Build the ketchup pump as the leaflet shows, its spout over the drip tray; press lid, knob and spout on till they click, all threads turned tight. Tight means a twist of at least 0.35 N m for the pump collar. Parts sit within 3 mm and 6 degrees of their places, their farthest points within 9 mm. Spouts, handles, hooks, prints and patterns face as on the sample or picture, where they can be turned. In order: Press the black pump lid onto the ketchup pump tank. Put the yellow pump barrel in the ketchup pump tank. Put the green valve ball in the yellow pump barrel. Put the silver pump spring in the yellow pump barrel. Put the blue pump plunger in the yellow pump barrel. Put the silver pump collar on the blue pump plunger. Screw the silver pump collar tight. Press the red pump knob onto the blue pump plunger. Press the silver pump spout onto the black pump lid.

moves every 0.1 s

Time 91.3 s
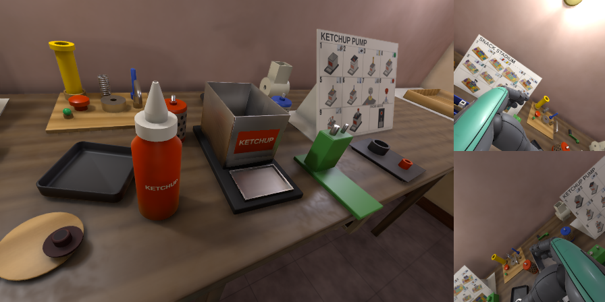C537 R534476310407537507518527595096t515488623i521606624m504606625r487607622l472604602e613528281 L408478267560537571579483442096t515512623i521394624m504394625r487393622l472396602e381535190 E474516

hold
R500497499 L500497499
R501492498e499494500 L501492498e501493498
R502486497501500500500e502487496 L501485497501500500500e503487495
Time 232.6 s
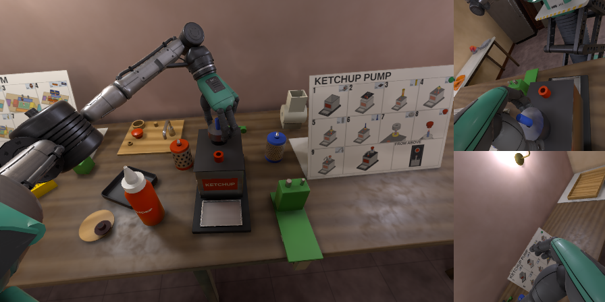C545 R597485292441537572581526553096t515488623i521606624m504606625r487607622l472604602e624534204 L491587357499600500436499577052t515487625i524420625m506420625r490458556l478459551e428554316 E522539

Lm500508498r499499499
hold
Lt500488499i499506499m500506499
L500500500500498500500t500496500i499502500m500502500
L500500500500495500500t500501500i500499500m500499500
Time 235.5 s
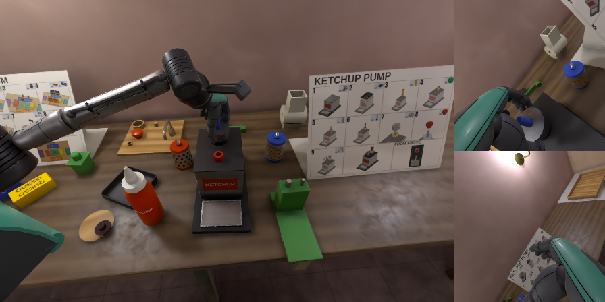C545 R597485292441537572581526553096t515488623i521606624m504606625r487607622l472604602e624534204 L492587357500600499460499408054t515488625i523419626m506420625r490460566l479461559e403554303 E522539

L500500500499551499500t501477496i499510498m500510497
L500500500500551499500i499510499m500510498r500500497
L500500500500551499500t500478496i499512499m500513498r500500497l501499498
L500500500500552499500t500480497m500512498l501499498
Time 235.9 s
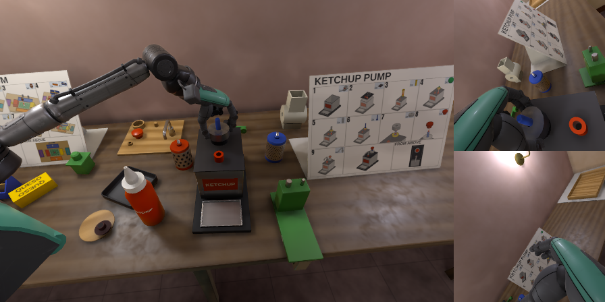C545 R597485292441537572581526553096t515488623i521606624m504606625r487607622l472604602e624534204 L491587357499600499409499459051t516486624i524420625m506420625r490460562l479461556e401553302 E522539

L500500500500552499500t499482497i499511499m500511498r500500497l501499498
L500500500500552499500t499484498i499509499m500509498r500500497l500500498
L500500499500551500500t499486498i499508499m500508498l500500498
L500500499500550500500t500487498r500499498l500500498e540497522
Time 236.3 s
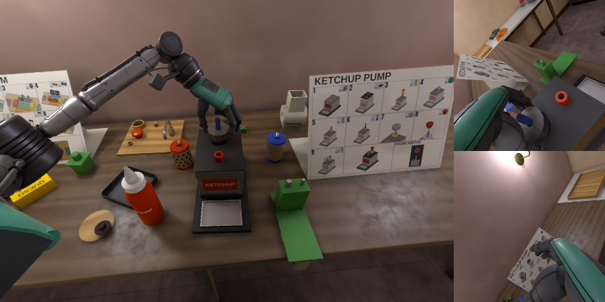C545 R597485292441537572581526553096t515488623i521606624m504606625r487607622l472604602e624534204 L491587357499600499405499533051t515486624i524420625m506420625r491460559l479460553e414556309 E522539

L500500499500546500500t500488499i500507500l500499498
L499500500500539500500m501507499r499499499
L499499500500524500500t501487499r499499499
Li499506499l500499499
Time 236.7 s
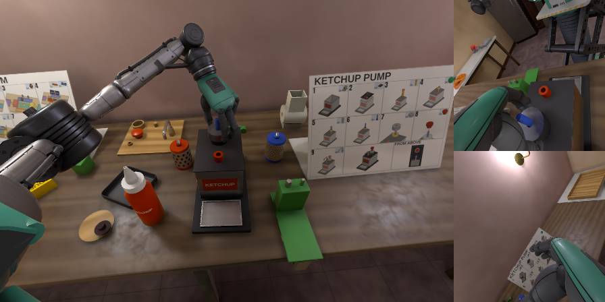C545 R597485292441537572581526553096t515488623i521606624m504606625r487607622l472604602e624534204 L491587357499600500436499577051t514487624i524420626m506420625r490459557l479459551e428554316 E522539

L499500499
Lr500499499
Lt501491499i499504500m500506499
L500500500500498500500t501497500i500501500m500502500
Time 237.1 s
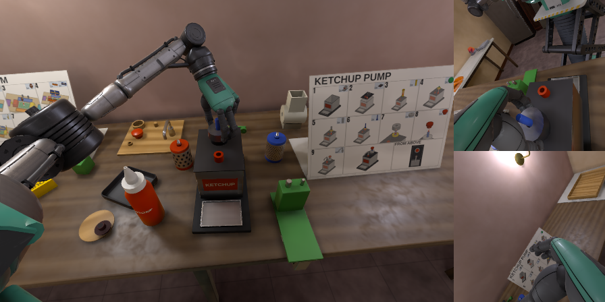C545 R597485292441537572581526553096t515488623i521606624m504606625r487607622l472604602e624534204 L491587357499600500437499578052t514487624i524420625m506420625r490458556l478458551e428554316 E522539

L500500500500495500500t500501500i500499500m500499500r500501501
L500500500500489500500t500501500i500499500m500499500
L500500500500481500500t500502500i500498500m500498500
L499500501500468500500t501502500i500497500m500497500
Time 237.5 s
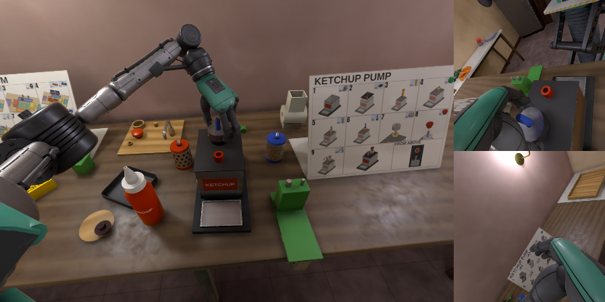C545 R597485292441537572581526553096t515488623i521606624m504606625r487607622l472604602e624534204 L491587357499600500425499567055t514489624i524419626m506419626r490459557l478458551e424555314 E522539

L499499500501456500500t501502500
L499499500501450500500r500500501l500501501e456498478
L500499499500448499500r500500503
L500499500500448499500r500500504l501502505
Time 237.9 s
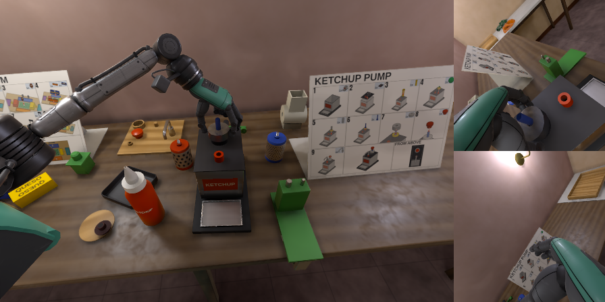C545 R597485292441537572581526553096t515488623i521606624m504606625r487607622l472604602e624534204 L491587357499600499400499504059t514491624i524416626m506416626r490459558l478459551e408555306 E522539

L500499500500449500500t500499500l500501504
L500500500500449500500r500499504
L501500499501449500500r500499503l501502503
L501499499501449499500r500500503l501501503
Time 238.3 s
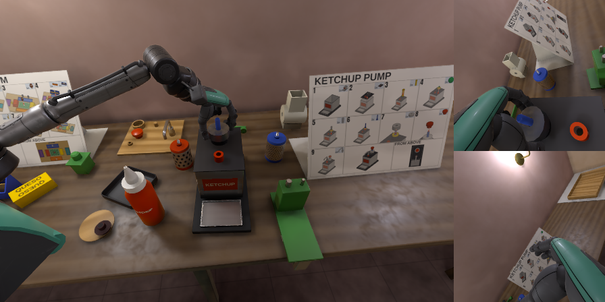C545 R597485292441537572581526553096t515488623i521606624m504606625r487607622l472604602e624534204 L491587357499600499424499435059t514490624i524416626m506416626r490458563l478460556e400552301 E522539

L500499500500449499500l501501503
L500500501500448500500r500501501
L500499501500452501500r500501501e528511518
L500499500500469501500r500501501l500500501
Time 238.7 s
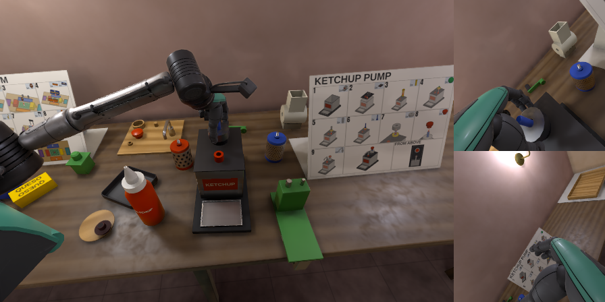C545 R597484292441537572581526553096t515488623i521606624m504606625r487607622l472604602e624534204 L491587357501600499487500401059t515490624i524416626m506416626r490459565l479461559e407555305 E522539

L500499500500488501500
Lr500500501
hold
hold
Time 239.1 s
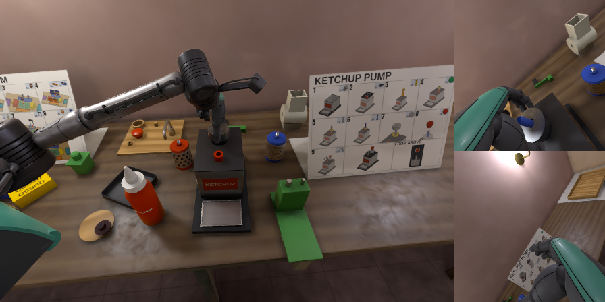C545 R597484292441537572581526553096t515488623i521606624m504606625r487607622l472604602e624534204 L491587357501600500497500400059t515490624i524416626m506416626r490460566l479461559e410556307 E522539

hold
L500500500500502500500t500495500i500505500m500505500
L500500500500506500500
L500500500500518500500t501500500i500505500m500505500
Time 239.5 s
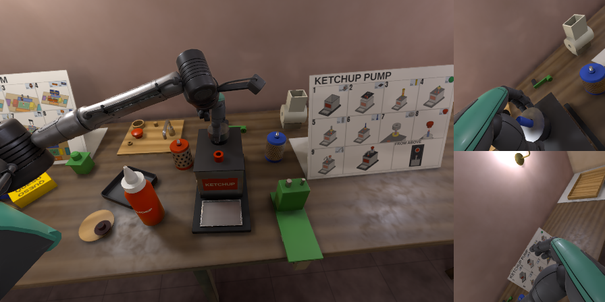C545 R597484292441537572581526553096t515488623i521606624m504606625r487607622l472604602e624534204 L491587357501600500493500400054t515489625i524419626m506420626r490460566l479461560e409556306 E522539

L500501500500532500500i499500500
L500501499499544500500t501485498i499506499m500507498r500500499l500499499
L500501499499551499500t501469494i499514498m500513496r500500497l501500498
L500501499500551499500t503459489i498521496m500520494l501500497
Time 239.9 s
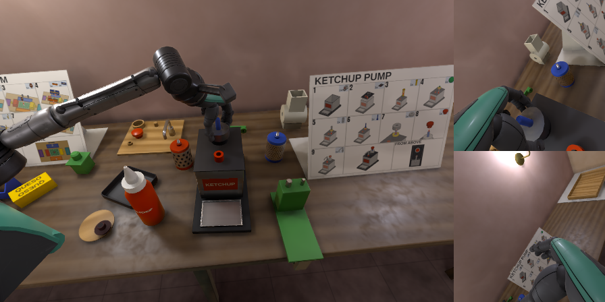C545 R597484292441537572581526553096t515488623i521606624m504606625r487607622l472604602e624534204 L492587357499600498439498421051t515487624i524421625m506421625r490460565l479461559e401552301 E522539

L500501500500546499500t503461489i498520496r500500497l501499497
L500501500500535499500t503460488i498522495m499522493r500500497l501500497e502498502
L500501500500524499500r500500497l500500498
L500501500500518499500r500500497l500500498
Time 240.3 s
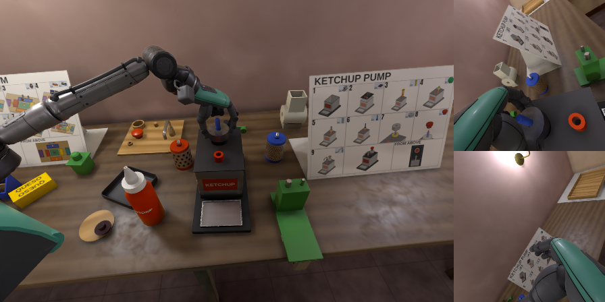C545 R597485292441537572581526553096t515488623i521606624m504606625r487607622l472604602e624534204 L491588357500600499408499462049t516486624i524421625m505422625r490460561l479461555e401552302 E522539

L500500500500517499500
L500500500500517500500r500499497l500499498
L500500500500517500500
L500500499500517500500
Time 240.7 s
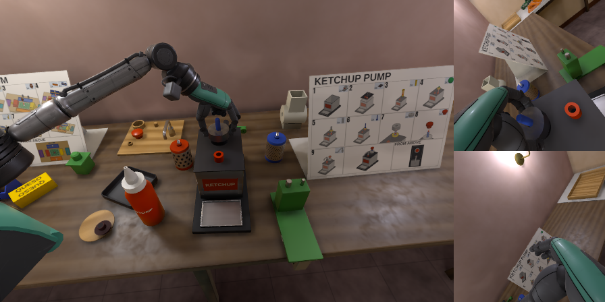C545 R597485292441537572581526553096t515488623i521606624m504606625r487607622l472604602e624534204 L491588357499600500401499483049t516486624i524421625m505422625r490459558l479460553e404553304 E522539

L500500499500517500500m501521494r499499498l500499498
L500500500500517499500
L500500499499517499500
L500501499499517500500t500460488r500498499l500499500
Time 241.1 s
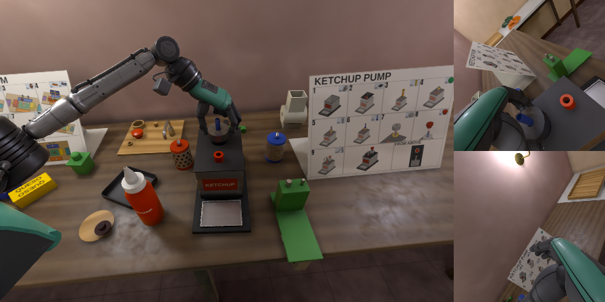C545 R597485292441537572581526553096t515488623i521606624m504606625r487607622l472604602e624534204 L491588357500600500401500510049t518486624i524421625m506422625r490458556l478459551e409555307 E522539

L500501498500517500500
L499500498500514500500
L499500498500510500500t496460488
L499499499500500500500
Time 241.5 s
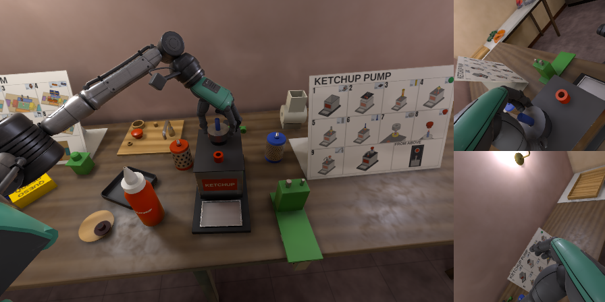C545 R597485292441537572581526553096t515488623i521606624m504606625r487607622l472604602e624534204 L492588358499600500404499528049t522486624i523421625m505423625r490457556l478458551e413555309 E522539

Lt492460488m501519494
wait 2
Lt492460488
Lt497464490i499520496m501517494
L499499499t495483497i500509499m501508498
Lt500501500i500499500m500500501
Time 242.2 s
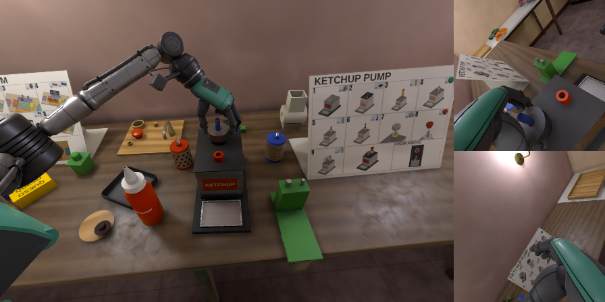C545 R597485292441537572581526553096t515488623i521606624m504606625r487607622l472604602e624534204 L492588358499600500403499525050t521486624i524421625m505423625r490457556l478458551e412555309 E522539

L499498499m500499500
Lt500502500i500499500m500499500
Lt500502500i500498500m500498499
Lt500503500i500497500m500497500
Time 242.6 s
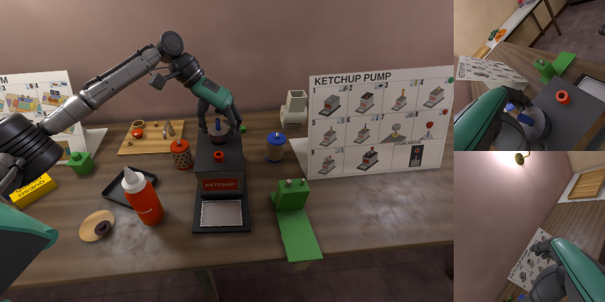C545 R597485292441537572581526553096t515488623i521606624m504606625r487607622l472604602e624534204 L491587358499600500403499525056t521489624i524418625m505419626r490457556l478458551e413555309 E522539

Lt497508500i500491500m501491500r500502504l501502502
Lt496511500i500487500m501487500r500501503l500501503
Lt495509500i500490500r500502507l501502506
Li500497500r500501504
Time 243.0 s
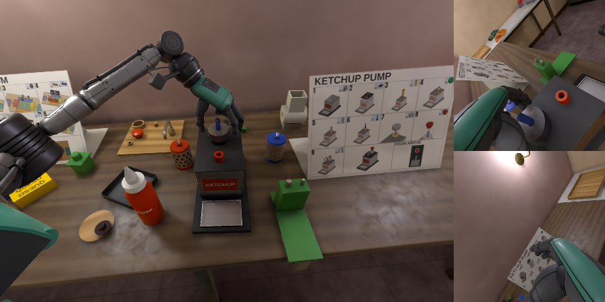C545 R597485292441537572581526553096t515488623i521606624m504606625r487607622l472604602e624534204 L491587358499600500403499526079t517500625i524405625m505407626r490459561l478460556e413555309 E522539

Lt498501500m501499500r500500504l500500503
L500496500t498495500i500505500m501504500r500501504l500500503
L500489500t499497500i500501500m501501500
L500480500t500484500i500507500m500507499r500501500l501500500
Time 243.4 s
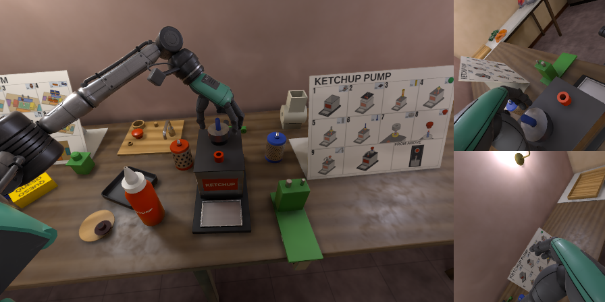C545 R597485292441537572581526553096t515488623i521606624m504606625r487607622l472604602e624534204 L491584358499600500403499526073t515497625i524409625m507409626r490460566l478461559e413555309 E522539

L500471499t500499500i500501500m500501500r500500501l501500501
L497467501501499500500t500487500i500507500m500507499r500500499l500500499
L492469503502497499500t500506500i500499500m500499500r500500501l500501501
L480478508503494499500
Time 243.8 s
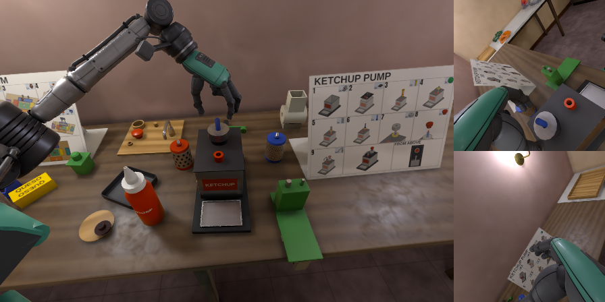C545 R597485292441537572581526553096t515488623i521606624m504606625r487607622l472604602e624534204 L489571359500600502403500523063t515490625i524413626m506413625r490460565l479461559e413551310 E522539

L465491516504491499500
L454504521504490499500
L451511523505490499500e473494481
L452515523505491499500e476494482
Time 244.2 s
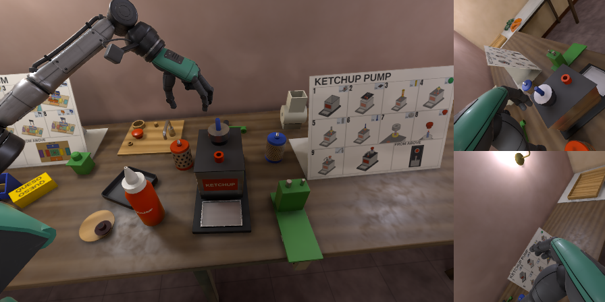C545 R597485292441537572581526553096t515488623i521606624m504606625r487607622l472604602e624534204 L470574368501600509400500508070t515496625i524411626m506411625r490460566l479461560e403549304 E522539

L452518522505491499500e479495483
L453520521504491499500
L454519522504492499500
L454521522504492500500
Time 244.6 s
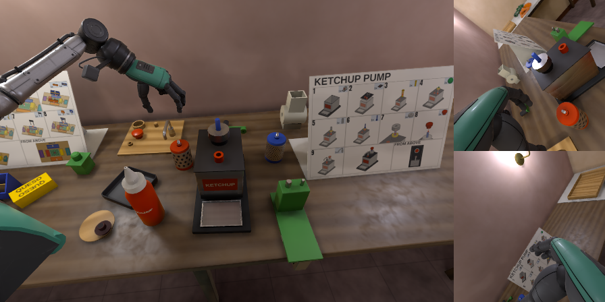C545 R597485292441537572581526553096t515488623i521606624m504606625r487607622l472604602e624534204 L450582378501599515400502496070t515496625i524411626m506411625r490460566l479461560e396547298 E522539

L454521522505492501500
L454521522505492501500
L455523521505492500500
L456525521504491500500
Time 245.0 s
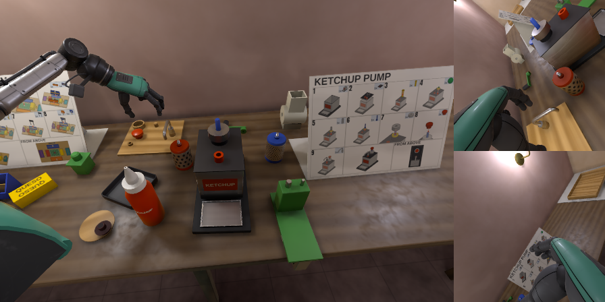C545 R597485292441537572581526553096t515488623i521606624m504606625r487607622l472604602e624534204 L431592387499598521401502484070t515496625i524411626m506411625r490460566l479461560e393548295 E522539

L457526521504491501500
L460528520505491501500
L464531518505492501500e506507504
L473529515504493501500
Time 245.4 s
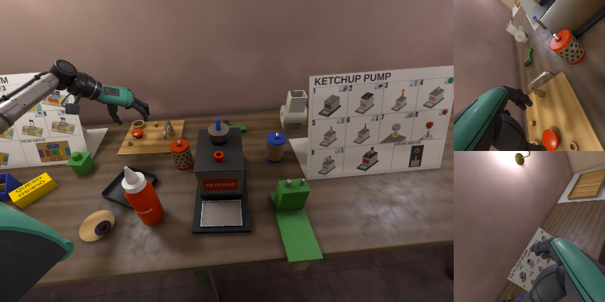C545 R597485292441537572581526553096t515488623i521606624m504606625r487607622l472604602e624534204 L414604396495596527404503472070t515496625i524411626m506411625r490460566l479461560e396551297 E522539

L484522510503495501500
L494515504502497501500
L498506501
hold
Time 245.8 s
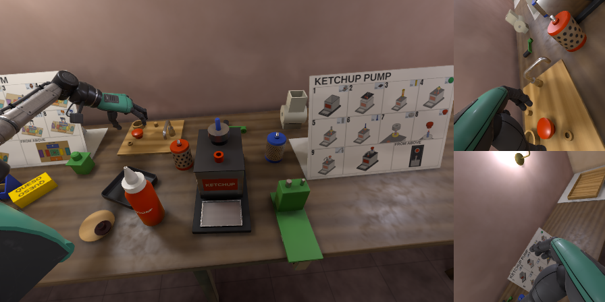C545 R597485292441537572581526553096t515488623i521606624m504606625r487607622l472604602e624534204 L411609398493596529405503468070t515496625i524411626m506411625r490460566l479461560e397554298 E522539

hold
hold
L500506502t500497500i500504500m500505500
L500513504
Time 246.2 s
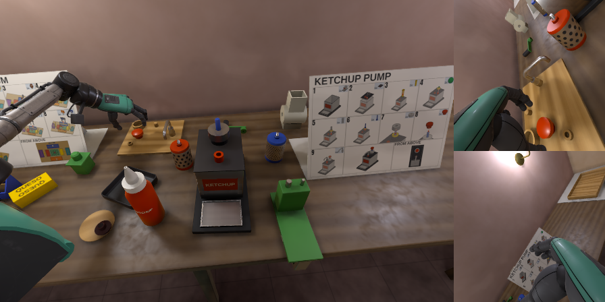C545 R597485292441537572581526553096t515488623i521606624m504606625r487607622l472604602e624534204 L411611399493596529405503468067t515495625i524413626m506413625r490460566l479461560e398554298 E522539

L500518506i500504500m500505500
L499520507t500497500i500504500m500505500
L499519506i500505500m500505500
L500515504t499497500m500505500
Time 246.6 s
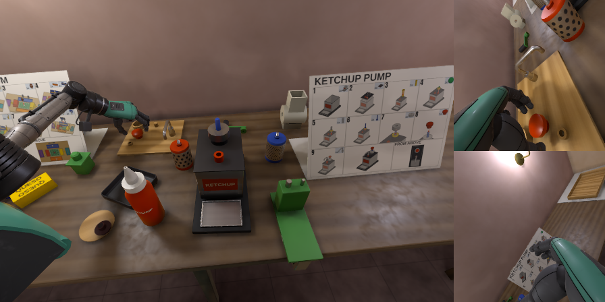C545 R597485292441537572581526553096t515488623i521606624m504606625r487607622l472604602e624534204 L411619401493596529405503468058t516492625i524418626m506419625r490460566l479461560e405557302 E522539

L500510503t499497500i500505500m500505500
L499505502t500497500i500505500m500505500
Lt500497500i500505500m500505500
L500501500t500496500i500505500m500505500
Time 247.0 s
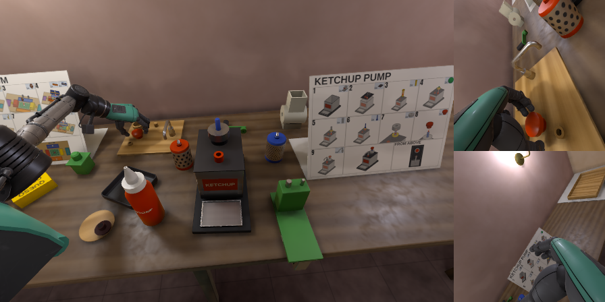C545 R597485292441537572581526553096t515488623i521606624m504606625r487607622l472604602e624534204 L410621402493596529405503468048t515488625i524424626m506425625r490460566l479461560e408558305 E522539

L500500500t500496500i500506500m500505500
Lt500495500i500505500m500505500
Lt500495500i500506500m500505500
Lt500495500i500506500m500505500
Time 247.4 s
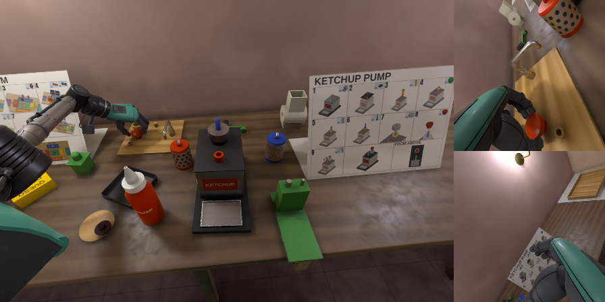C545 R597485292441537572581526553096t515488623i521606624m504606625r487607622l472604602e624534204 L410621402493596529405503468038t515484625i524430626m506431625r490460566l479461560e408558305 E522539

Lt500499500i500506500m500501500
Lt501484497i499507498m500506498r500500499l500499499
Lt503467491i498513496m499513495r500500497l501500498
L500497500t505455483i497519492m499519491l501500497
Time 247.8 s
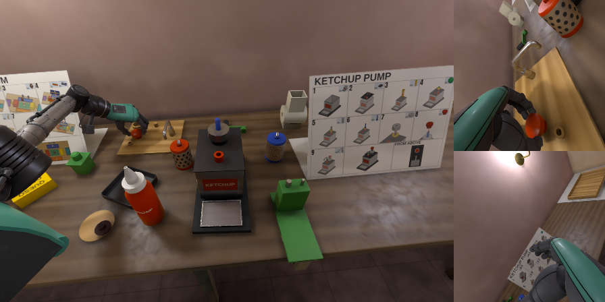C545 R597485292441537572581526553096t515488623i521606624m504606625r487607622l472604602e624534204 L410621402493596529405503468034t515481624i524431626m506432625r490460564l479461558e408558305 E522539

L500491499t504458484i498520492r500500497l501500497
L505484497500501500500t504458484i497524492m500521491r500500497
L516477492501502500500r500500497l501500498
L527471485500503500500m499521491r500500497l500500498
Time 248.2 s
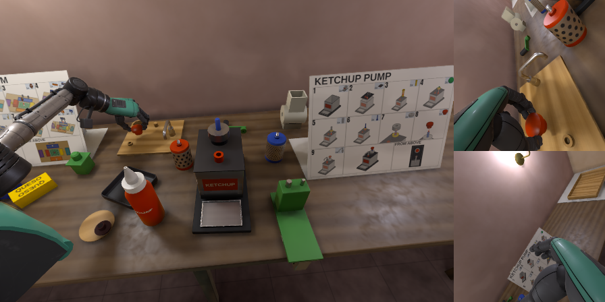C545 R597485292441537572581526553096t515488623i521606624m504606625r487607622l472604602e624534204 L415613400493595529405503470034t515481624i523432626m507432625r490460561l479461555e402557301 E522539

L535467480500505500500e472483479
L540466478500505499500i498523492r500499497l500500498
L542468476500505499500
L542469476499505499500l500499498
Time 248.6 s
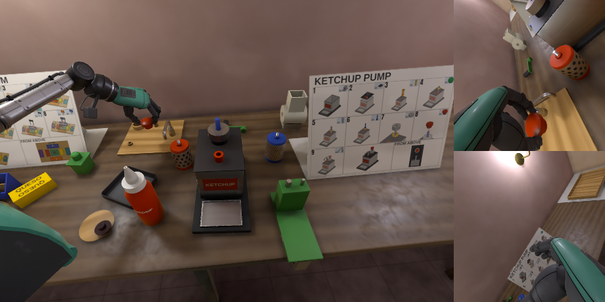C545 R597485292441537572581526553096t515488623i521606624m504606625r487607622l472604602e624534204 L432600390496595530403503477033t515481624i525432626m506433625r491459558l479461553e392549293 E522539

L542468476499505499500
L542469477500505499500r499499499
L542469477500505499500
L543469477500505500500l500499499
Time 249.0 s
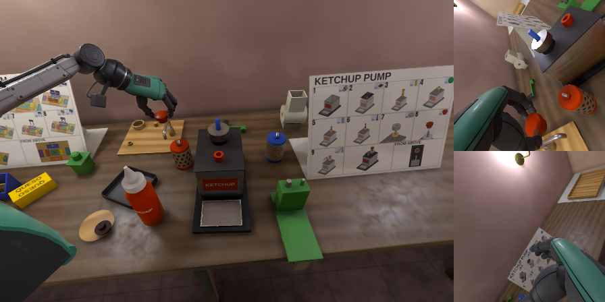C545 R597485292441537572581526553096t515488623i521606624m504606625r487607622l472604602e624534204 L450587379499595530401503484033t515481624i525432626m506433625r490459557l478460552e389545290 E522539

L543469476500505500500r500499499
L543470476499505499500
L542470477499505499500
L543471476500505500500
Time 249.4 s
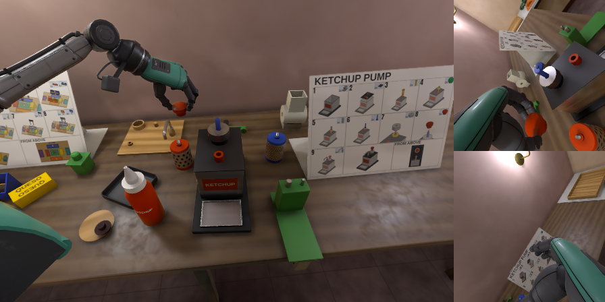C545 R597485292441537572581526553096t515488623i521606624m504606625r487607622l472604602e624534204 L468574369501596529400503491033t515481624i525432626m506433625r490458556l478459551e391545293 E522539

L544473476500505500500e512502514
L544477475500506499500
L544481475500506499500
L537491479500506500500t506457483r500499499l500499500
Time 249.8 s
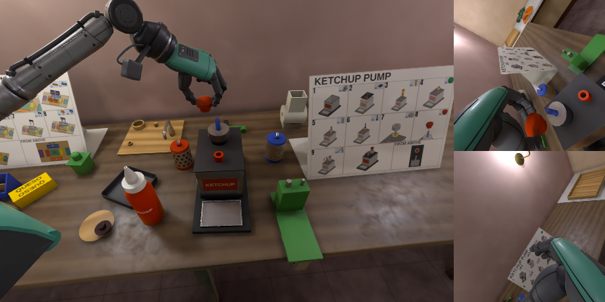C545 R597485292441537572581526553096t515488623i521606624m504606625r487607622l472604602e624534204 L487565358503595530400504499033t515481624i525432626m506433625r490458556l478459551e397547299 E522539

L523502488500505500500
L510508495
L503505498
hold
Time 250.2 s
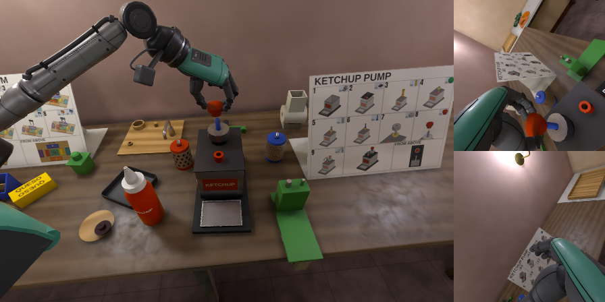C545 R597485292441537572581526553096t515488623i521606624m504606625r487607622l472604602e624534204 L491567356504595529400504503033t515480624i525432626m506433625r490457556l478458551e400549302 E522539

Li496524491
hold
L500501500499500500500
L500502500
L501504501498500500500
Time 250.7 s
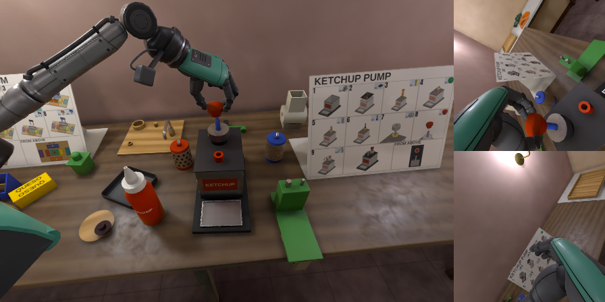C545 R597485292441537572581526553096t515488623i521606624m504606625r487607622l472604602e624534204 L491567356504596529400504503033t515481624i525432626m506433625r490457556l478458551e400549302 E522539

L501504501498500500500
L501505501498500500500
L501505501
L501505500499500500500
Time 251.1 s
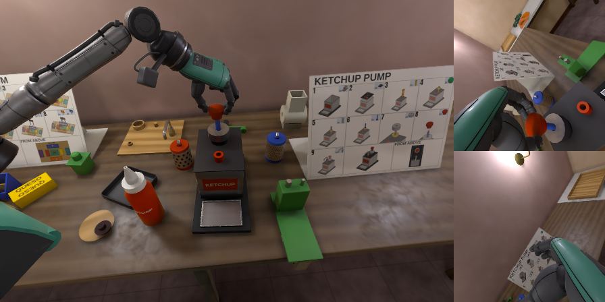C545 R597485292441537572581526553096t515488623i521606624m504606625r487607622l472604602e624534204 L492570357504596526400504503033t515481624i525432626m506433625r490457556l478458551e401550302 E522539

L501504500
L500504500
L500505500
L500505500
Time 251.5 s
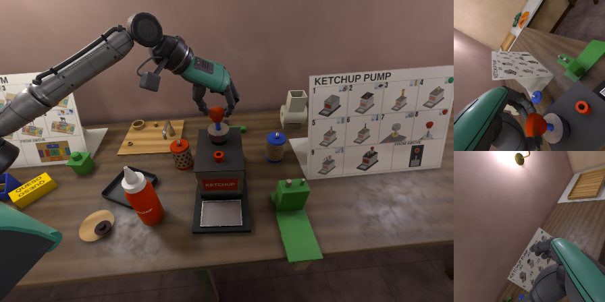C545 R597485292441537572581526553096t515488623i521606624m504606625r487607622l472604602e624534204 L492572357504597525400504503033t515481624i525432626m506433625r490457555l478458551e401550302 E522539

L500505501
L500504501
L500503501
L500502501
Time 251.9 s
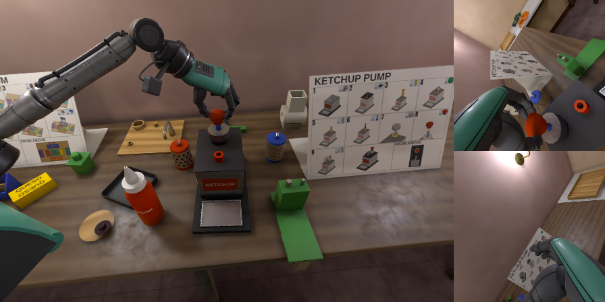C545 R597485292441537572581526553096t515488623i521606624m504606625r487607622l472604602e624534204 L492574357504597525400504503033t515481624i525432626m506433625r490457556l478458551e401551302 E522539

hold
hold
L500503500
L500505500
L500507500
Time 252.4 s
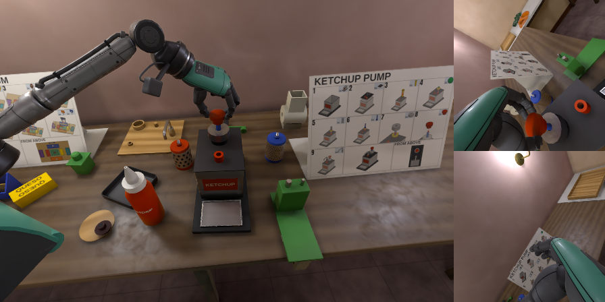C545 R597485292441537572581526553096t515488623i521606624m504606625r487607622l472604602e624534204 L492574357505596526400504502033t515481624i525432625m506433625r490457556l478458551e401551302 E522539

L500509500
L499512500
L499514500
L499516501t505457483i496522492
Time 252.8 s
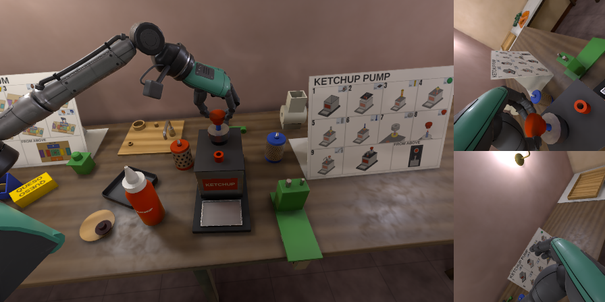C545 R597485292441536572581526553096t515488623i521606624m504606625r487607622l472604602e624534205 L492574357505596527400505502033t513481624i525433625m506433625r490457555l478458551e400551302 E522539

L499518501
L499519502
L499521502
L499501502499500501500
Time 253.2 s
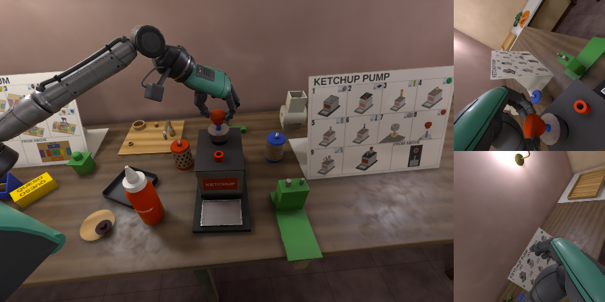C545 R597485292441536572581526553096t515488623i521606624m504606625r487607622l472604602e624534205 L493575358505596527400505502033t511481624i523433625m505433624r490457556l478458551e400551302 E522539

hold
hold
hold
hold
